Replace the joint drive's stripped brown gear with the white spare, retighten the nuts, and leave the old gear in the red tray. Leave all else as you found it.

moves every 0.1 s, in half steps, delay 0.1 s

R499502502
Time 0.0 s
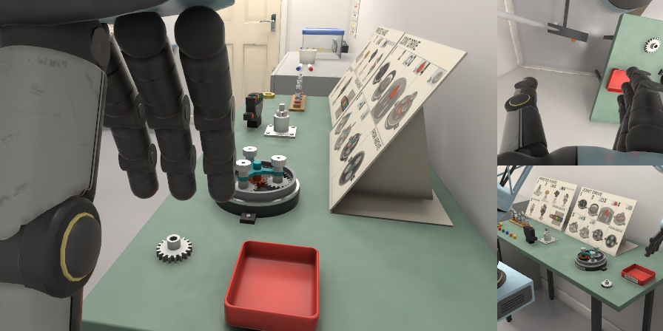C524 R484528287501600500510500600152t500408676i530590678m500590678r470590678e413396358

Ri500503499r500503499
Ri500513494r500513494
R501500503i500520490r500520490
Ri500528482r500528482
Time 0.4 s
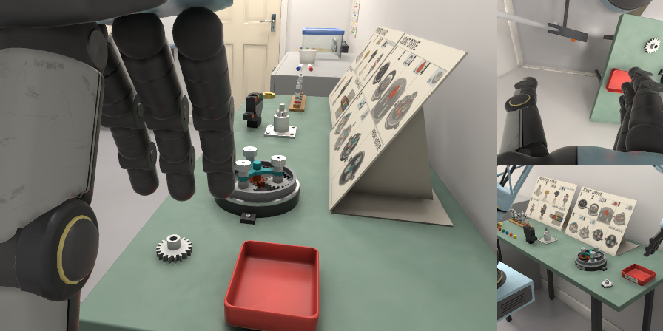C524 R484528287501600500510500600152t500408676i530601674m500590678r470601674e413396358

Ri500522485r500522485
Ri500515489r500515489
Ri500507494r500507494
hold
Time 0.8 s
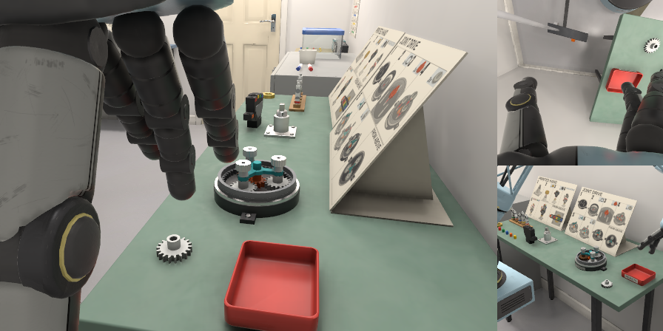C524 R484528287501600500510500600152t500407676i530624658m500590678r470624658e413396358

Ri500501499r500501499
R501502510t500504500m500497500
R502502520t500507500m500493500
R504500541t500510500m500490500
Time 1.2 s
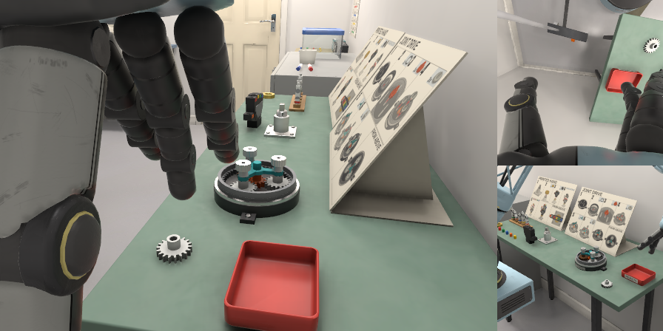C524 R484528288501600500510500600152t500411676i530622659m500587679r470622659e413395358

R505500563t500511500m500490500
R508502586t500510499m500490499
R510502601t500508499m500490499
R511502608t500506499m500489499
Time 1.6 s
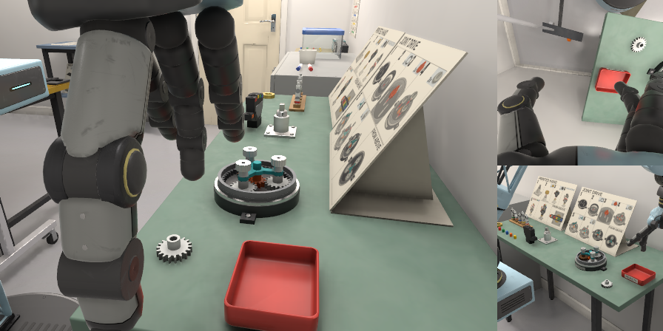C524 R486528305501600500510500600126t500423676i530623659m500573678r470623659e410392366

R510500610t500506500m500489500
R508500609t500507500m500489500
R509500607t500508500m500494500
R510502610t500508500m500494500
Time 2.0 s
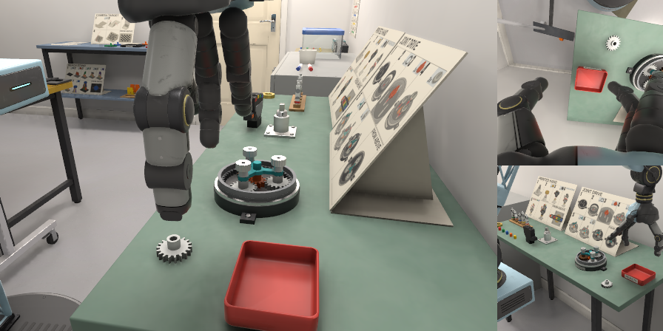C524 R488528327501600500510500600107t500430676i530623659m500561678r470623659e407388375

R510502610t500509500m500495500
R511502608499500502500t500509500
R509502607t500498500e500496528
R511502608t500509501i500499500m500479499r500499500e500498528
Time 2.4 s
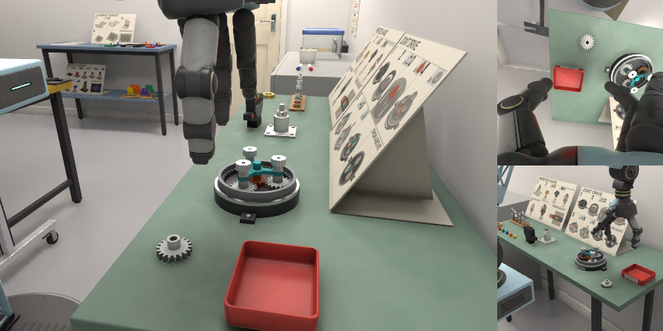C524 R490528347501600499510501600095t500438676i530623659m500557678r470623659e405387381

R510504610t500499500i500502498m500499500r500502498
R509504607t500503499
R509502607t500502499m500505500
R509502600i500505496m500505500r500505496
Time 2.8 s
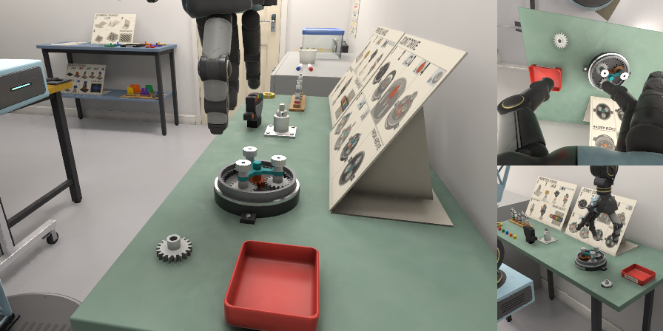C524 R492528372500600499510501600090t500440676i530621660m500553678r470621660e405386391

R507502587i500505496r500505496
R506502573t500502500i500503497r500503497
R505502559
R504502544i500501499r500501499
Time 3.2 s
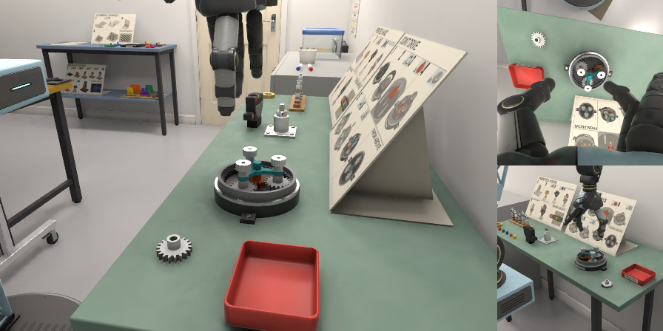C524 R493528388500600499510501600090t500442676i530623659m500555678r470623659e405386396

R503504527i500503497r500503497
R501502514
R500502507i500503497r500503497
hold
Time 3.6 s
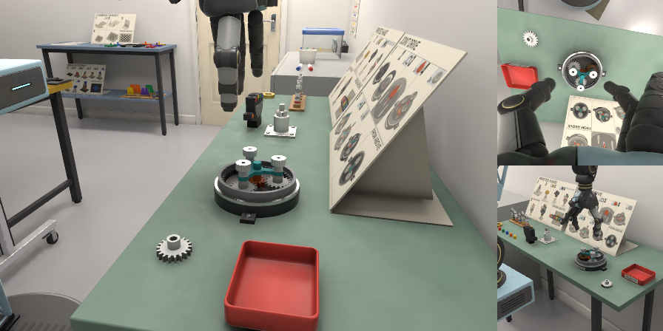C524 R493528392500600499510501600090t500442676i530623659m500555678r470623659e405386397

hold
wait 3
R500504504
hold
hold
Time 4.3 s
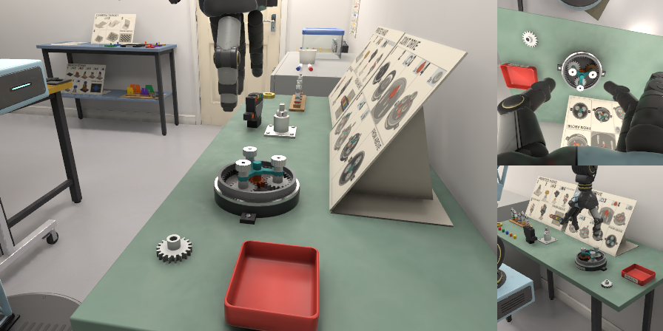C524 R493528392500600500510500600090t500442676i530622659m500555678r470622659e406386397

hold
R502506501500518500500t500502500i500502498m500498500r500502498
R502508501500538500500t500506500m500494500
R503512499500558500500t500509500m500491500
R503514499500570500500t500511500i500503497m500489500r500503497
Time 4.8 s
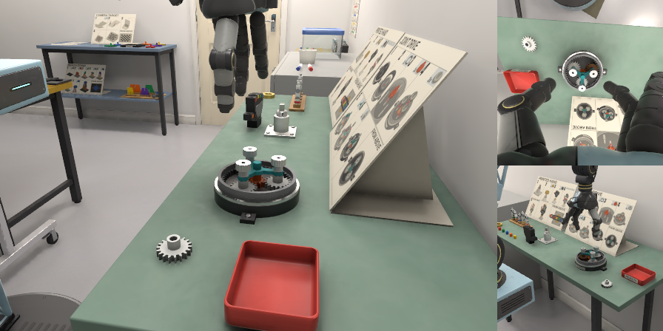C524 R494529392500600500528500596084t500445676i530621660m500552678r470622660e407386398

R503514499499576502500t500512500m500488500
R503514499499578502500t500512500m500488500
R503514499500578500500t500512500m500488500
R503514499498578499500t500512500m500488500e507504511
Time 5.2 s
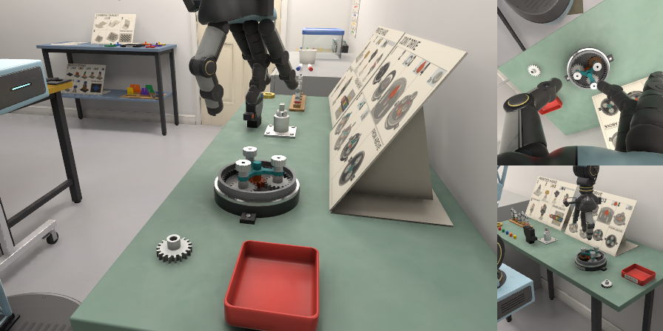C524 R494532391499600500575501566058t500458676i530621660m500539678r470621660e409388402

R504514498498578499500t500508500m500494500e508504514
R503514499500578500500t500510498i500502498m500485496r500502498
R502514497500578500500t500501500i500504496m500499500r500504496
R502512497498576499500t500502500i500504496m500499500r500504496
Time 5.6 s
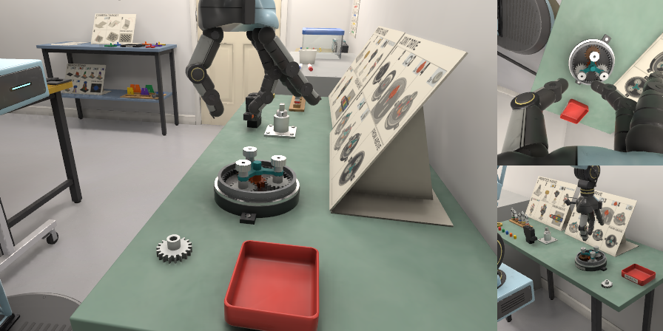C524 R495534390500600501599500513034t500468675i530620661m500526676r470620661e411389407

R502514501498576499500t500508498i500504497m500491498r500504497
R502514501500578500500t500522493i500500499m500469488r500500499
R504514498500578500500t500501501i500504496m500502501r500504496
R504512498498578499500
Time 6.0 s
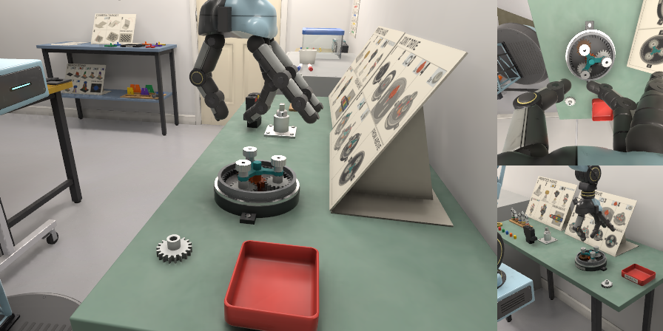C524 R495537389500600501590500457007t500479672i530621660m500510672r470621660e413391412

R503514499498576499500
R501514498500576500500
R501514498500578500500e515512518
R503514499498578499500
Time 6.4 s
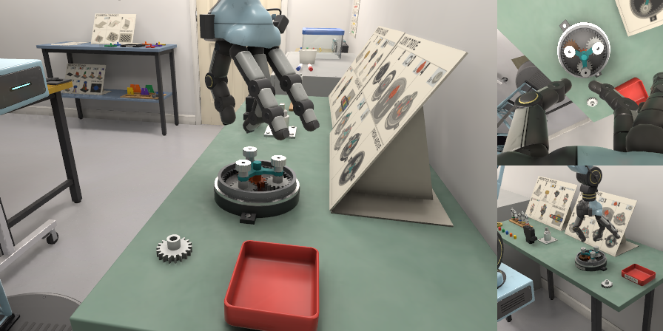C524 R496539388500600501552501415032t500471676i530624657m500527678r470624657e415393418

R503514502497578501500t500499500
R504514498499578502500
R502514497500576500500
R503514499498576499500
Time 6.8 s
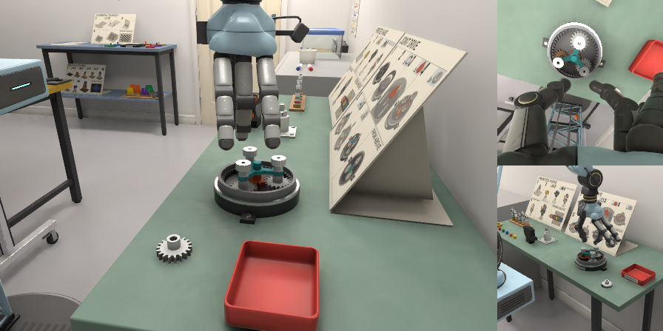C524 R497542388500600501496501400034t500470676i530624657m500527678r470624657e418397426

R501514498498578499500
R503514499498578499500
R502514497498578499500
R503514499497576501500
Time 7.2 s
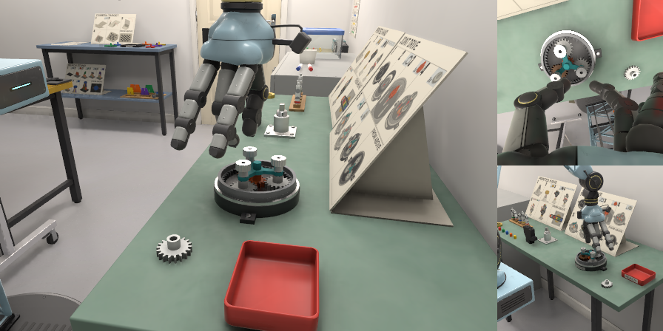C524 R497544387500600500448500414034t500470676i530624657m500527678r470624657e420400432

R503514499499574502500
R503512499500570500500e523524520
R502510497498554499500
R502508501498534499500
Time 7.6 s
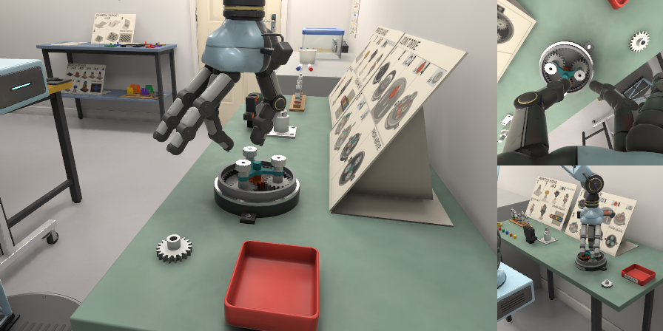C524 R497546386500600500409500460034t500470676i530624657m500527678r470624657e424406442

R502506501500516500500
hold
R499502502
hold
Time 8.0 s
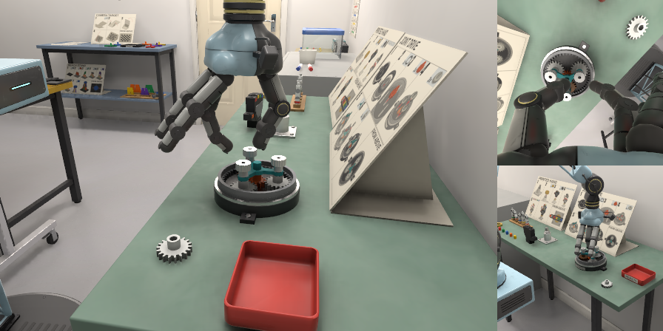C524 R498547386500600500405500470034t500470676i530624657m500527678r470624657e424407443

hold
hold
R501512503
R501524503
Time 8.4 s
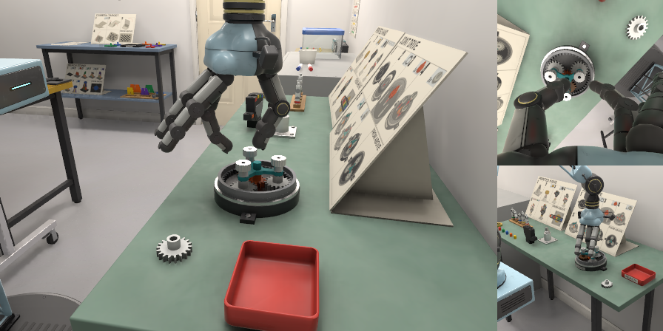C524 R498548386500600500405500469034t500470676i530624657m500527678r470624657e425407443

R501538503
R501542503500498500500
R500534504
R501522503
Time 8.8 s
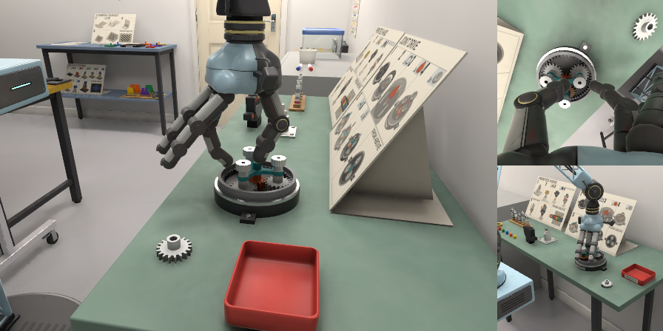C524 R498555386500600500405500468034t500470676i530624657m500527678r470624657e428410443

R501510503
hold
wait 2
Rt500504500m500497500
R501502503500498500500t500505500m500496500
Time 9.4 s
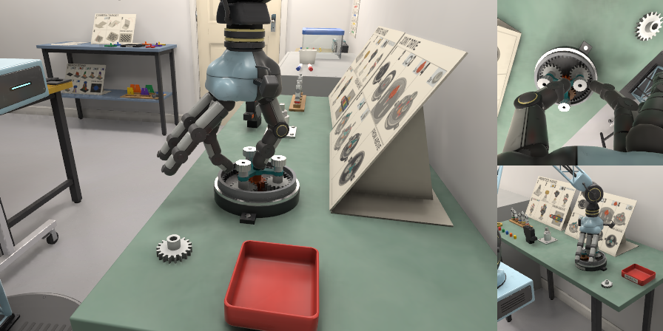C524 R498556386500600500405500468033t500471676i530624657m500527678r470624657e430411443

R501502503500496500500t500505500m500496500
R499502502500490500500t500505500m500496500
R499502502500462500500t500505500m500496500
R501502503500434500500t500501500m500496500
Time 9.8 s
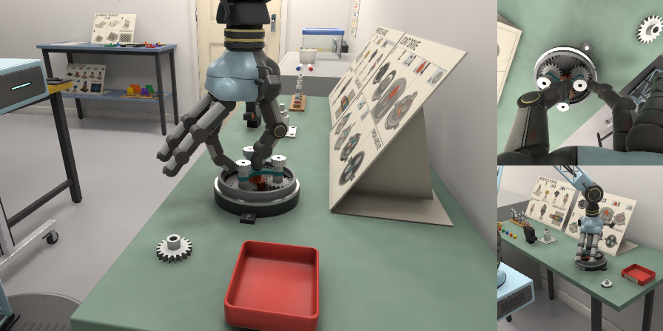C524 R498556386500600500410500457024t500476676i530624657m500523678r470624657e429410441

R500502504502420501500t500507497i500499501m500490497r500499501
R498502508502416501500t500521491i500495504m500469485r500495504
R497504505500416500500t500533483i500493506m500452471r500493506
R498502503500416500500t500533483i500492506m500451470r500492506
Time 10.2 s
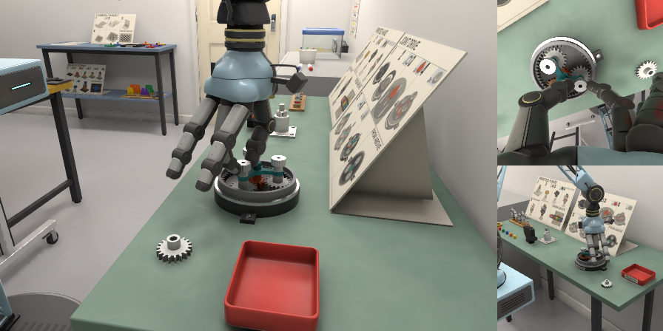C524 R498556386500600500443500418019t500478675i530622659m500520677r470622659e429406434

R497500505500418500500t500533483i500492506r500492506
R500500504502418501500i500492506r500492506e499482442
R500500504502418501500t500532484i500492505r500492505
R500500504502416501500i500492505m500452471r500492505
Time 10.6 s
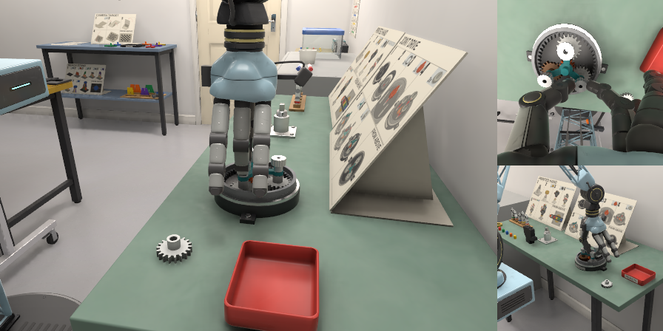C524 R498556386500600500508500400018t500479675i530611667m500521677r470611667e428402423

R498500503500416500500t500531484i500492505m500453471r500492505
R500500504500418500500i500492505m500453472r500492505
R500500504502420501500i500492505r500492504
R500500504502418501500t500530485i500491504r500491504
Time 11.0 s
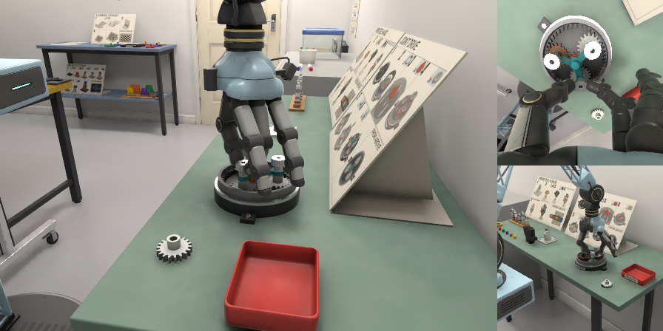C524 R498556386500600499564499423018t500479675i530602673m500521677r470602673e428400415

R500500504502418501500
R500500504502418501500
R501500503502418501500
R502500504502420501500
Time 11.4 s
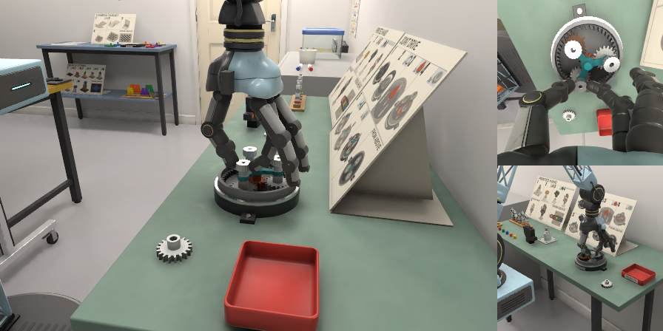C524 R498556386500600500597500475018t500479675i530595676m500520677r470596675e427398406

R501500505502420501500
R501500505502418501500
R501500505502418501500e495496449
R501500505500418500500
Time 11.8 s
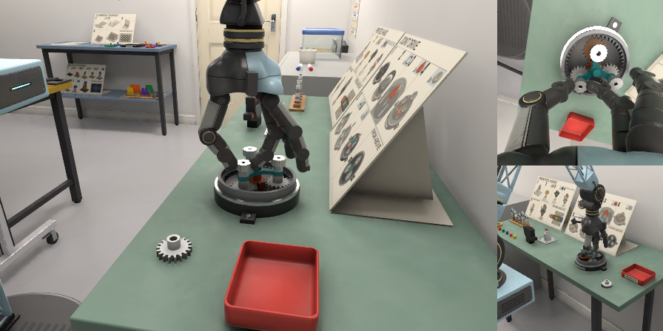C524 R498556386500600500596500527018t500479675i530595676m500520677r470596675e427398400

R501500505500418500500
R501500505502418501500i500499501m500455473r500499501
R503500506502420501500
R503500506500420500500t500530485m500455474
